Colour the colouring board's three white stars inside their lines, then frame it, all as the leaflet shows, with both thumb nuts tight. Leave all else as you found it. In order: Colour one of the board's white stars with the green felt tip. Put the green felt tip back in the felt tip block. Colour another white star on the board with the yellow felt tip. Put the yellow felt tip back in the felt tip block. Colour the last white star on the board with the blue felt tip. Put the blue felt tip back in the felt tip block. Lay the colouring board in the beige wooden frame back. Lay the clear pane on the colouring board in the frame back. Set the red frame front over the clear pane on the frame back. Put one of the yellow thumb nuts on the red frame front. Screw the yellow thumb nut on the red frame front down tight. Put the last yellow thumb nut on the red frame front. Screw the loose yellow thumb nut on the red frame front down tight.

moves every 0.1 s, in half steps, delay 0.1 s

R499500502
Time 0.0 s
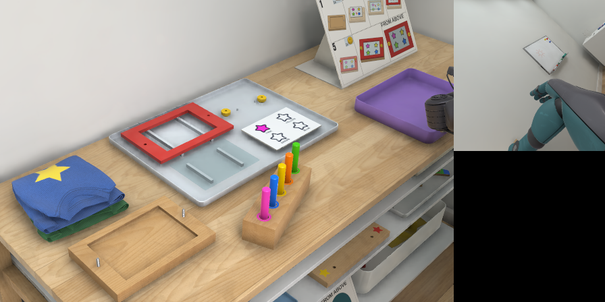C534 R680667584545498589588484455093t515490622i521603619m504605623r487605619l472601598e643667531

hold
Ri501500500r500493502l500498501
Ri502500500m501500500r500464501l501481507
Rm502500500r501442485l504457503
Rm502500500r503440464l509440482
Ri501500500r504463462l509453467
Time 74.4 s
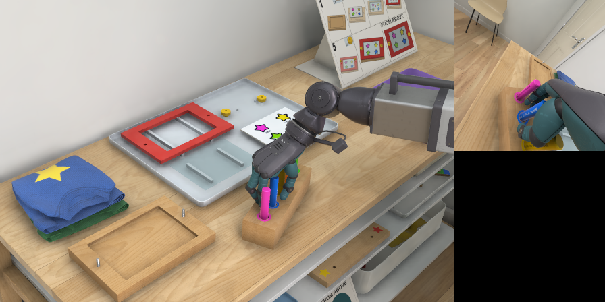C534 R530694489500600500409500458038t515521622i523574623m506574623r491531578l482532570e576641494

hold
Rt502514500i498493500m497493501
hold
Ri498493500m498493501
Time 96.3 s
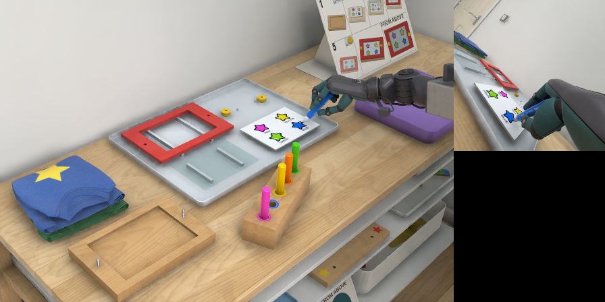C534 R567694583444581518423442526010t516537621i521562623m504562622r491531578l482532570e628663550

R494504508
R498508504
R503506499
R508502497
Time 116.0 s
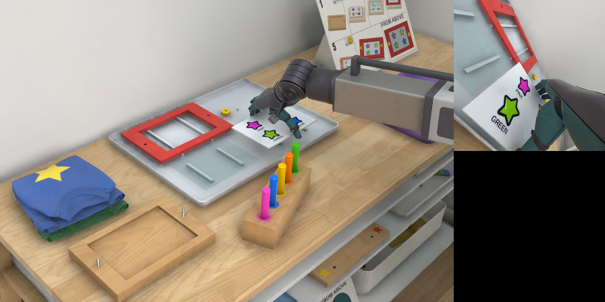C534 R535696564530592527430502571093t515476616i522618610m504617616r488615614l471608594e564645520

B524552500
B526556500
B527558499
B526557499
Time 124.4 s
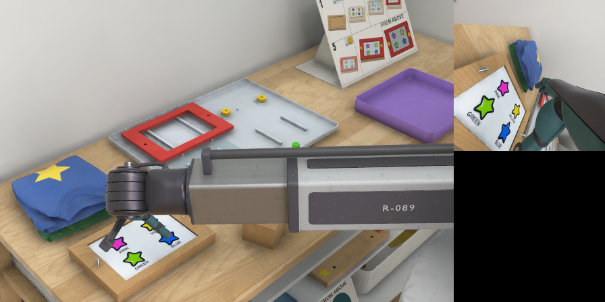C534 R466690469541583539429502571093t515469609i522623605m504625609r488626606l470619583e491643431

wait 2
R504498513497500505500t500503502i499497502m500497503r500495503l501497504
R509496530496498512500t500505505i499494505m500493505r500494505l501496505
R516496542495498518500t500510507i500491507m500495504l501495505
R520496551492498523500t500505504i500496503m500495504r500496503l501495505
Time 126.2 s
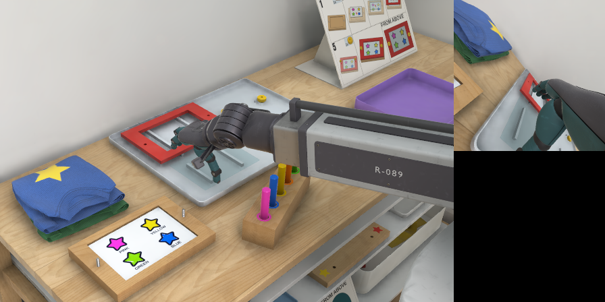C534 R490694521505596529430483569093t515480616i521614613m504616617r488615613l472611592e530645478

R538528565499504477500
R530526554498504478500
R522520541499504481500
R516514531498504486500
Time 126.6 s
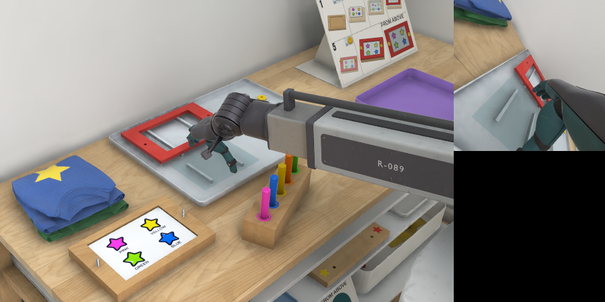C534 R499700536523594527430497571093t515480616i521614613m504616617r488615613l472611592e529648490

R507508517
hold
R502500501
hold
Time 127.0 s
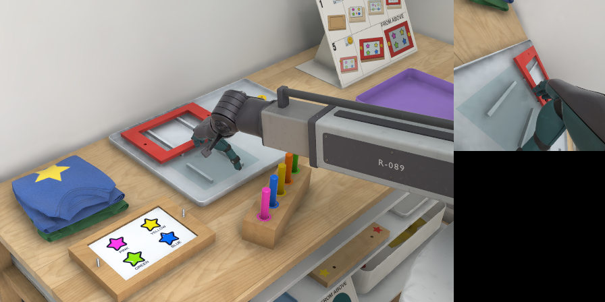C534 R501702540529592526431502572093t515480616i521614613m504616617r488615613l472611592e527649494

hold
R499500502
R497500501
hold
hold
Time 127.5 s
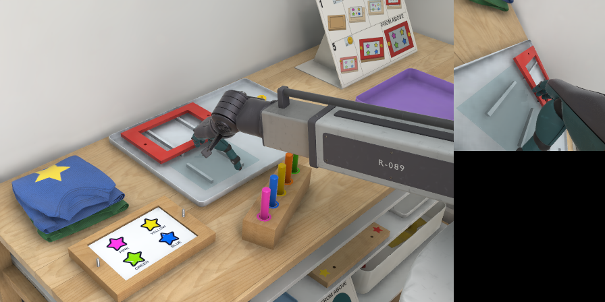C534 R501702539529592526431502572093t515480616i521614613m504616617r488615613l472611592e527649494

hold
Rt500496499i500503497m500503497r500503498l500503497
Rt500493498i500506495m500506495r500506496l499505495
hold
Rt500497499
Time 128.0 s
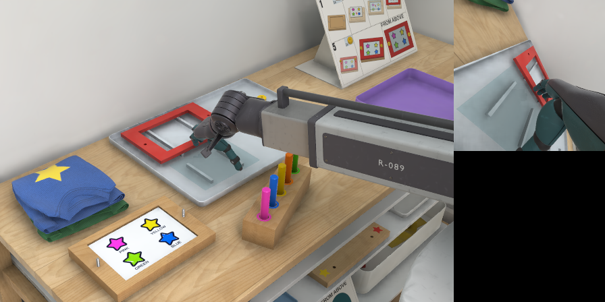C534 R501702539529592526431502572093t515475615i521618610m504620614r488620610l471615588e527649494

Rt500499499
Rt500499499
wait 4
R502508501
R503516499500498500500
R503516499
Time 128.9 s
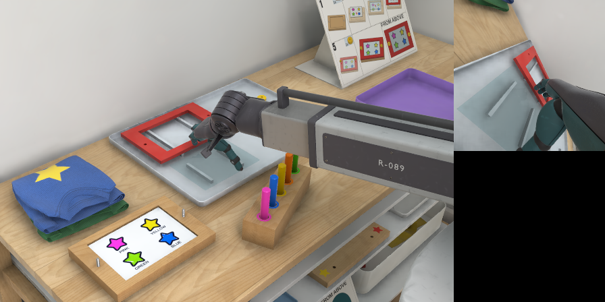C534 R501703539529592526431502572093t515474615i521620608m504622612r488621609l471616587e527650494

R504514500
R502510501
R499506502
R498504504
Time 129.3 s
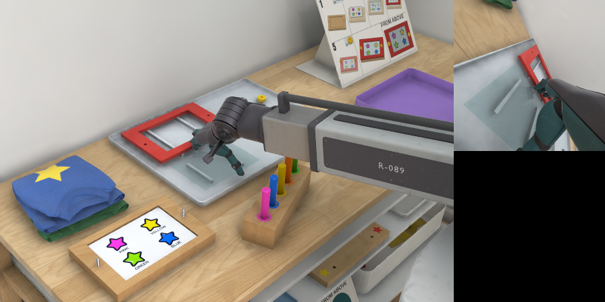C534 R502706539529592526430501572093t515474615i521620608m504622612r488621609l471616587e528652494

R497504505
R496502507
R496502507
R495504506
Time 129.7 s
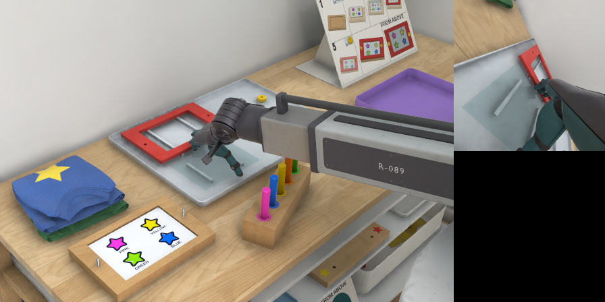C534 R501706540529592526430501572093t515474615i521620608m504622612r488621609l471616587e527653494

R495504506
R496504507
R497504505
R499504502
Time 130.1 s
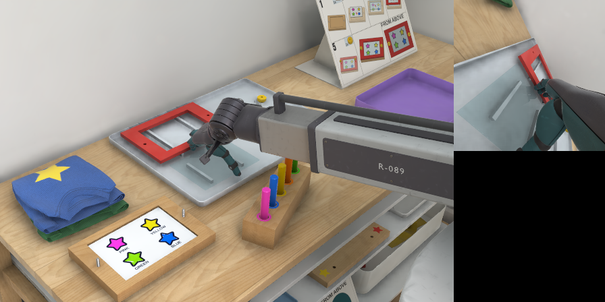C534 R500707541529592526430501572093t515474615i521620608m504621612r488621609l471616587e526654495

R503506499
R504506497
R504506497
R503506499
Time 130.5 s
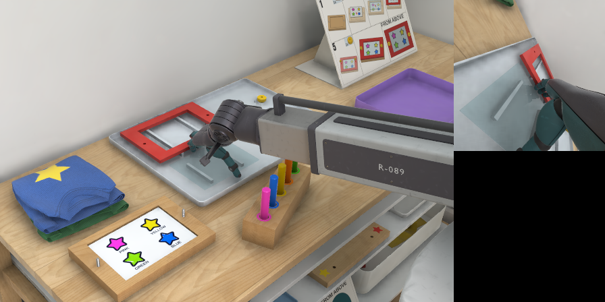C534 R500708541529592526430501572093t514474615i521620608m504621612r488621609l471616587e527654495

R503506499
hold
hold
hold
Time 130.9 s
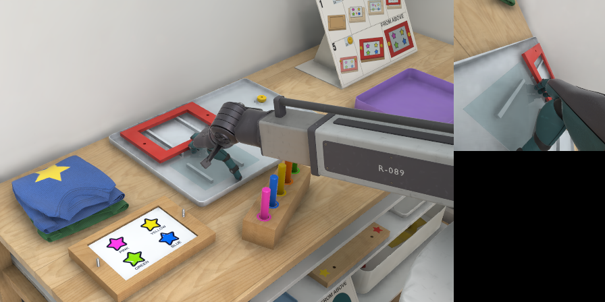C534 R501709540529592526430501572093t514474615i521620608m504621612r488621609l471616587e527655495

Rt500504502i500496503m500497503r500496503l501496503
Rt501506502i500495504m500495504r500495504l501495505
Rt501504502i500499501m500495504r500495504
Rt500499500m500494504r500494504l500497503
Rt500502501i500495502m500499500r500495503l500496503
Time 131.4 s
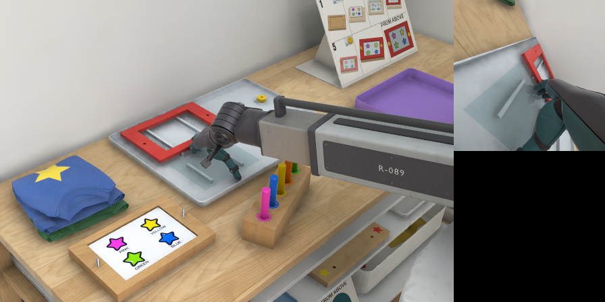C534 R501709540529592526430501572093t515477615i521619610m504618616r488617613l472611591e527655495

Rt500507502i500494503
Rt500508503
Rt499506502m500499500
Rm500498501r500497501
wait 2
R501490503498500499500
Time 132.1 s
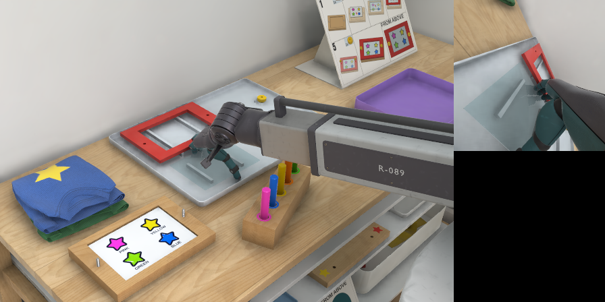C534 R501709540529592526430501572093t515478616i521619610m504618616r487614615l472607594e527655495

R499476502t499504502r500499501
R498462499
R497450492
R488454467
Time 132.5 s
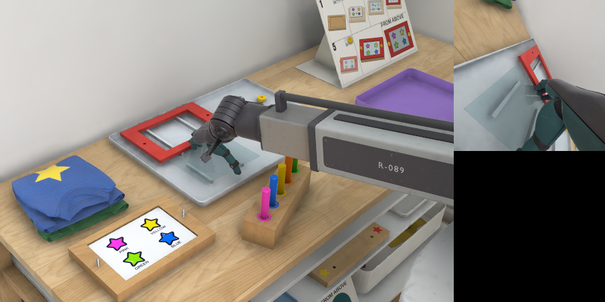C534 R501704540529592526430502572093t514478616i521619610m504618616r487613616l472607594e527651495

R477462441501500498500
R470472423504500497500
R468478415
R466482414503498499500t501504501i500494503r501500500
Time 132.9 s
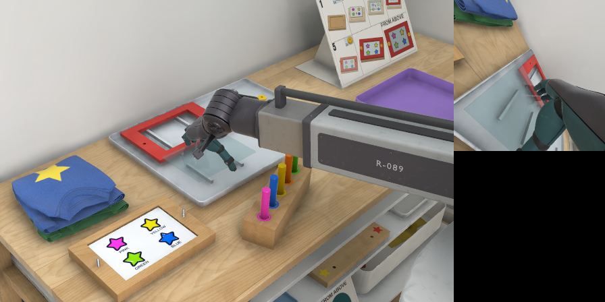C534 R497696528530591527430501572093t514478616i521618610m504618616r487613616l472607594e524644484

R466484414502498496500
R466486414502500496500
R468488415502500496500
R468488415
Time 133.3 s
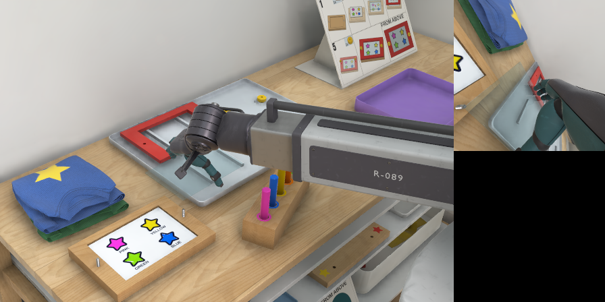C534 R489692509531590530430501571093t516479616i521618610m504618616r488613616l472607594e518642467

R467486417501500498500t498503501m500497500
R471486426
R474490437500498500500
R479492453500498500500
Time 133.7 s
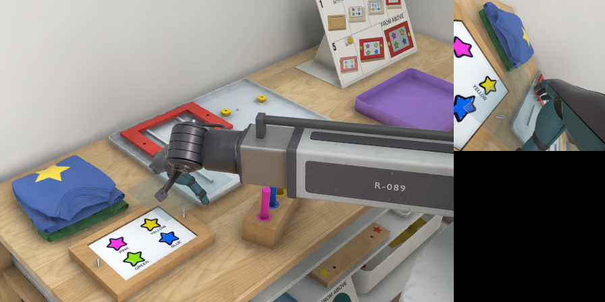C534 R483689491532589531430501571093t515479616i521618610m504618615r488613615l472607594e512640451

R485494468
R493496483
hold
hold
